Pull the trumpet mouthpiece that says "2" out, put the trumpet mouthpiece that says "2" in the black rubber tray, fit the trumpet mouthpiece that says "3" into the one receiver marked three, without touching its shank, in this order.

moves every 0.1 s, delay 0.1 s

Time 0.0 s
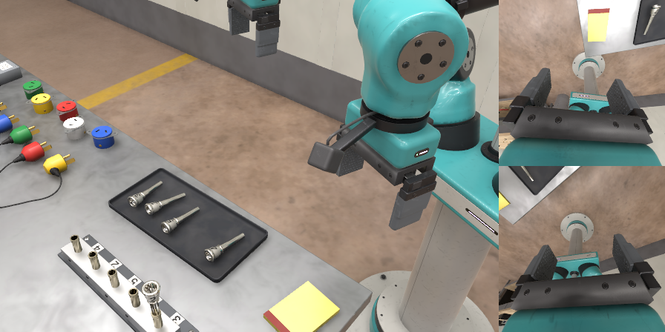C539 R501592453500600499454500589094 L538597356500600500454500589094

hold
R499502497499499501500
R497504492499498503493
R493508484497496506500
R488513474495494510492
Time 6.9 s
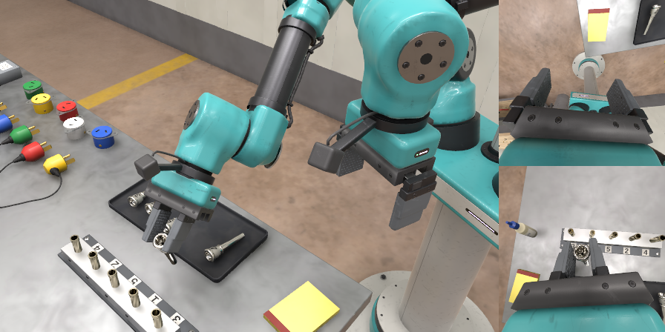C539 R466635370460569440413492549026 L538597356500600500454500589094

R505515531517509493500
R507517536520509489500
R509518538520509487500
R510517537519508484500
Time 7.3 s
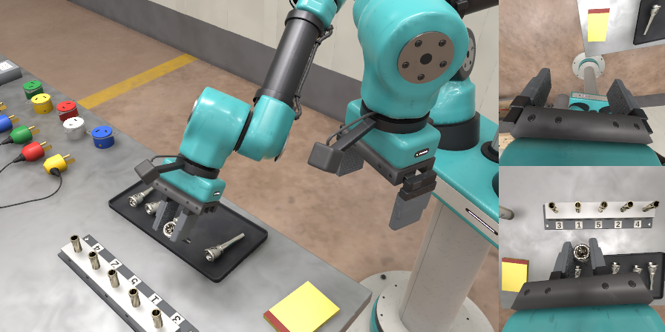C539 R468641382462584462418489557026 L538597356500600500454500589094

R510516536517506482500
R510515532514504481500
R509513527511504482500
R506513518507502487500
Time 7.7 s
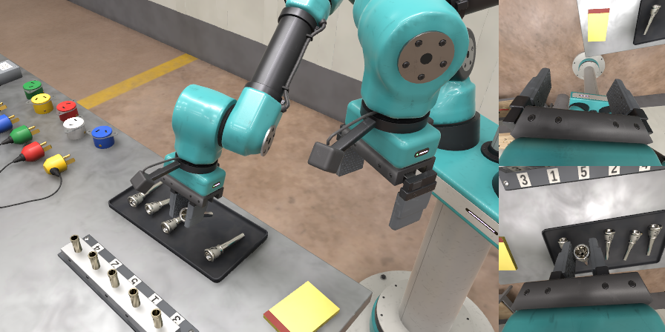C539 R472648397483598488422494562026 L538597356500600500454500589094

R503514510503501493500
R502514504501501496500
R501511502
R499506501
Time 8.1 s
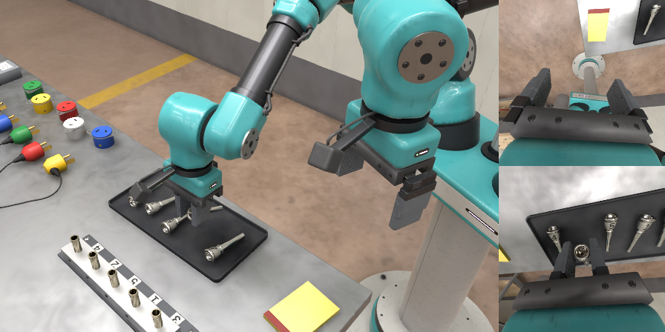C539 R474654403496600494423500564026 L538597356500600500454500589094

R499502500
hold
hold
R499504499
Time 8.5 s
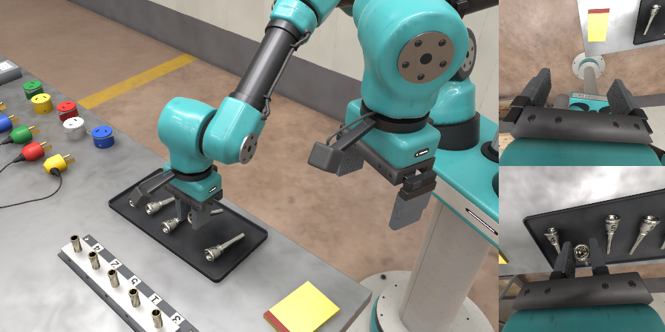C539 R474656403496600494423501564026 L538597356500600500454500589094

R499510498
R497515496
R496518495
R496518495
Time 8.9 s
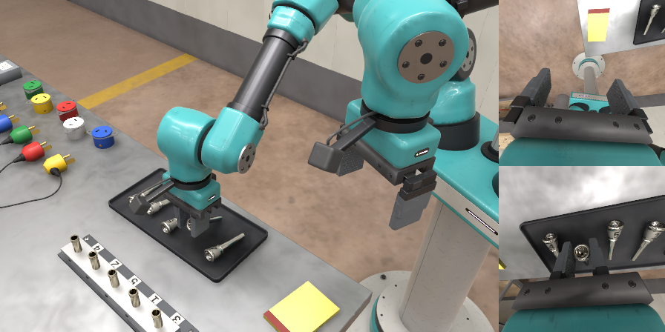C539 R473661402496600494423501564026 L538597356500600500454500589094

R497517496
R498514498
R499510499
R500506499
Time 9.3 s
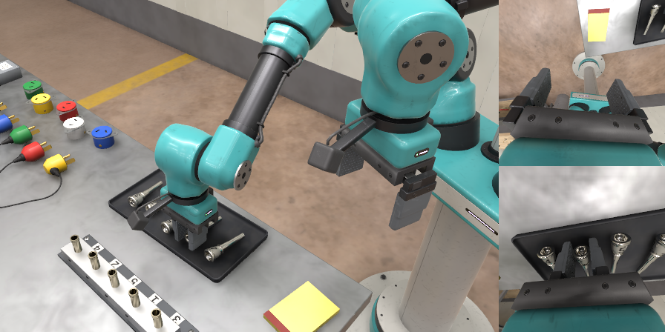C539 R472667400496600495423501564026 L538597356500600500454500589094

hold
hold
R500500500
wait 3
R500500500500500500510
hold
hold
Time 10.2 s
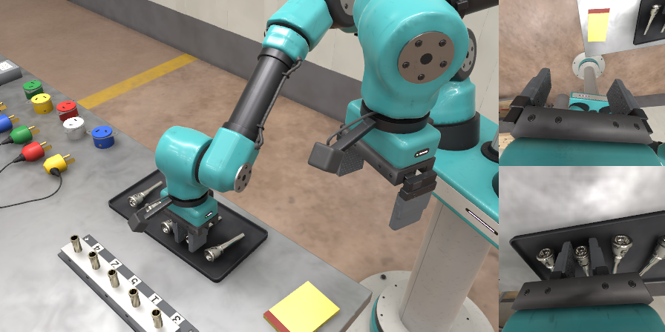C539 R472668400496600494423501564026 L538597356500600500454500589094

hold
R500499500
R500496500
R500490500
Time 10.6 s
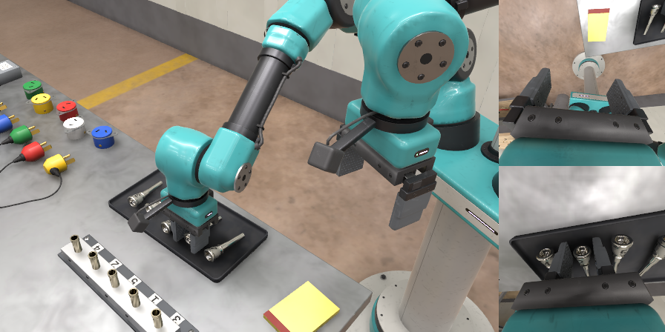C539 R472668400496600494423501564036 L538597356500600500454500589094

R500482500
R497478503501499500500
R490482510501498500500
R481489518501498499496
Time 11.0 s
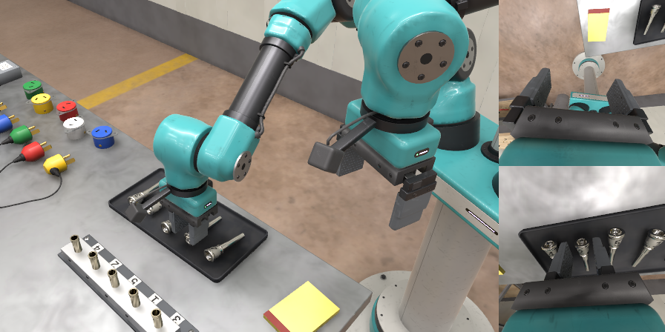C539 R471661401496600495422500563036 L538597356500600500454500589094

R472497527501497499500
R465502533501495499500
R461503537501495499500
R461503537501495499500
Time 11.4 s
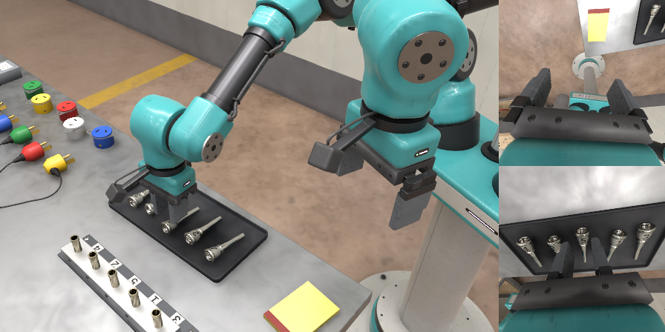C539 R460659412497600496419500559032 L538597356500600500454500589094

R465502533501495500500
R472502527501496500500
R480502519500498500500
R489501510
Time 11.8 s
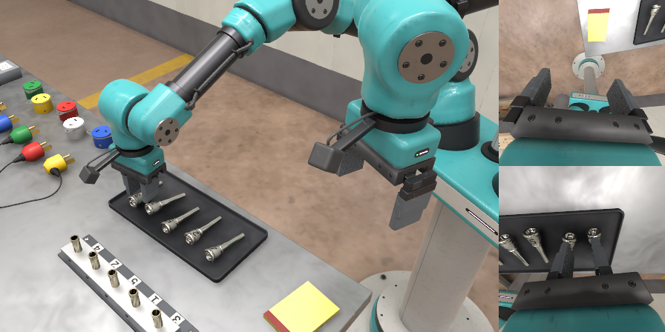C539 R445660426499600497415500553032 L538597356500600500454500589094

R496500504
R499500501
hold
hold
R500502499500501500500
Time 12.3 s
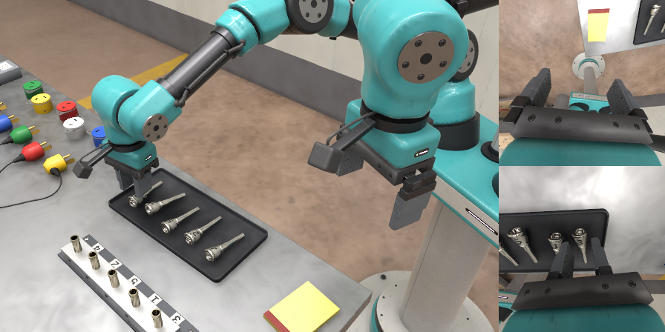C539 R442660429499600497415500553032 L538597356500600500454500589094

R499504497500503500500
R498509496500503500500
R498513495
R497514495
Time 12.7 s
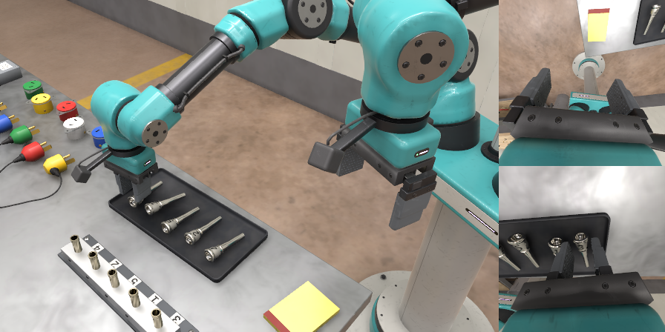C539 R441663427499600497417501555032 L538597356500600500454500589094

R497513495
R498511497
R498506498
hold
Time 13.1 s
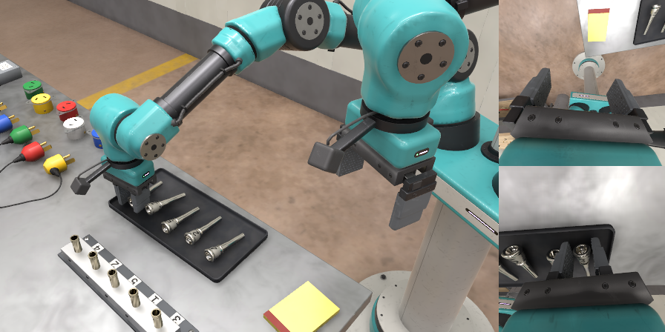C539 R440668426499600497417500556032 L538597356500600500454500589094

hold
hold
R500500500500500500497
R500500500500500500496
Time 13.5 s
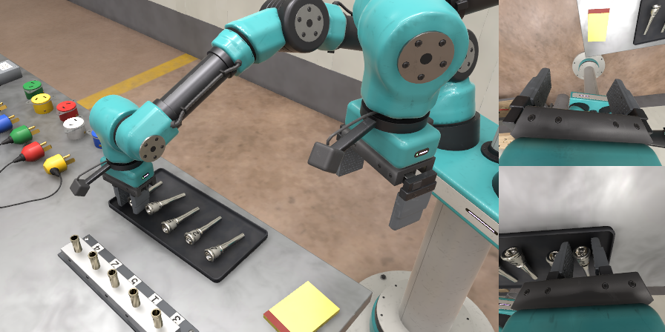C539 R440668426498600497417500556032 L538597356500600500454500589094

hold
R500500500500500500497
R500498500
R501495501
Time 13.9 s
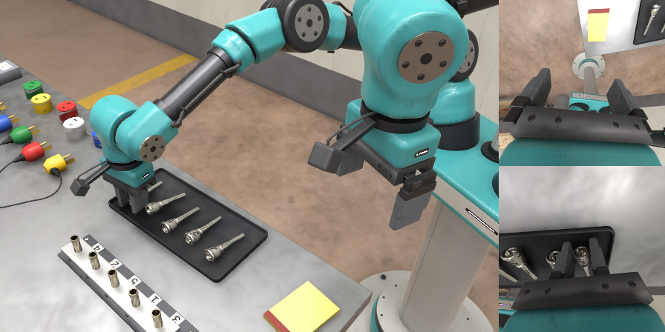C539 R440668426499600497417500556027 L538597356500600500454500589094

R501490502
R502486503
R502485503
R502488503
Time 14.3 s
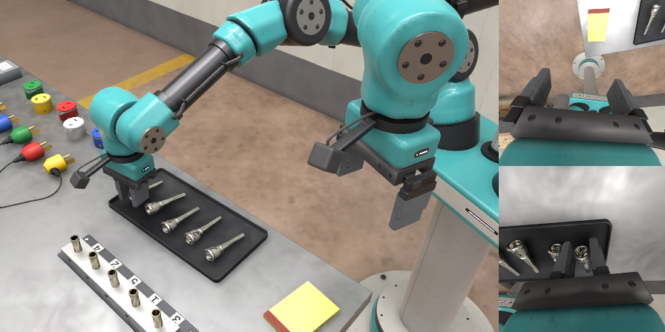C539 R441663427498600497417500556027 L538597356500600500454500589094

R502493502
hold
hold
hold
R500500500500501500490
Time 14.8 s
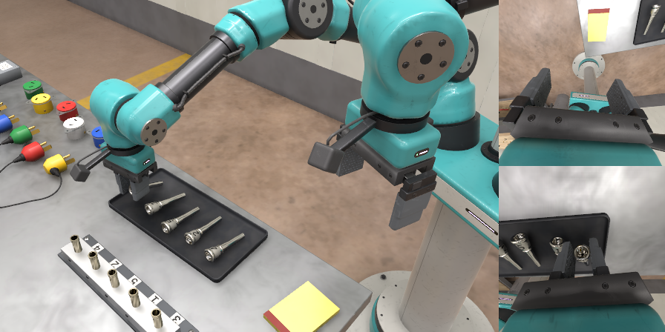C539 R441661427498600497417500556027 L538597356500600500454500589094

hold
hold
hold
R500497500
R500492501
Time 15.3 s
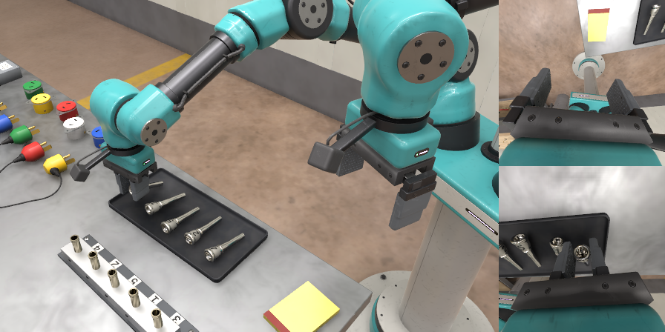C539 R441661427498600497417500556026 L538597356500600500454500589094

R501483498499499500500
R502474492496497500500
R505467481491495500500
R509464470486492501500
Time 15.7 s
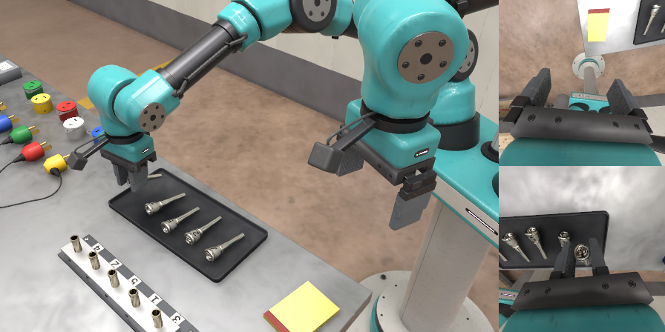C539 R442652425498600492416503554026 L538597356500600500454500589094

R512467460481490503500
R514475452476488504500
R515483448475489504500
R517487446475491505500
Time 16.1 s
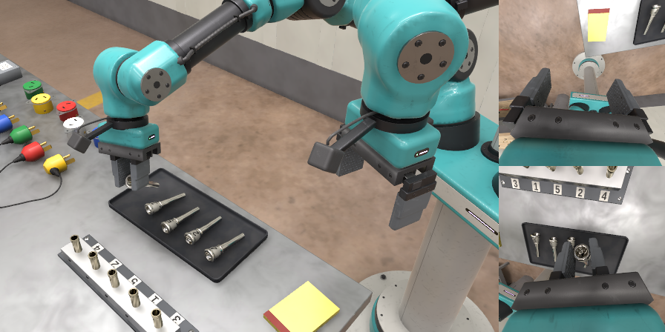C539 R446640409497595467409511540026 L538597356500600500454500589094

R516490447476493507500
R515490448477494508500
R516490448478496509500
R515491449480499509500
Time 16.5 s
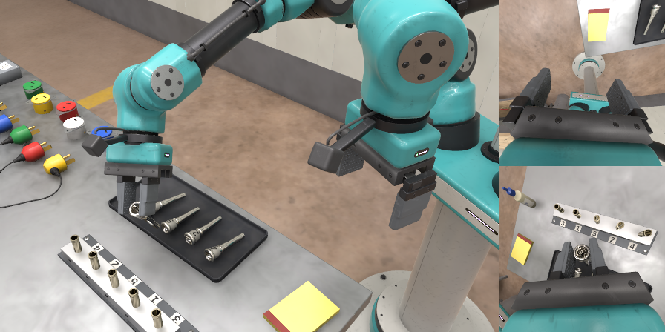C539 R454634383494574433403513523026 L538597356500600500454500589094

R515491450482501509500
R514491450483503509500
R513492456485504509500
R511494463489504508500
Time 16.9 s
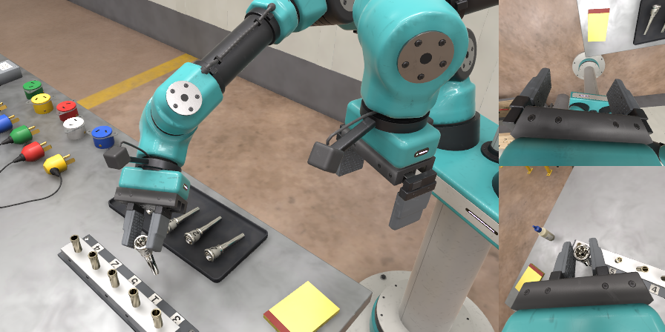C539 R461630361483552417403505523026 L538597356500600500454500589094

R507496474492503506500
R504498485495502503500
R502502494
R501506497
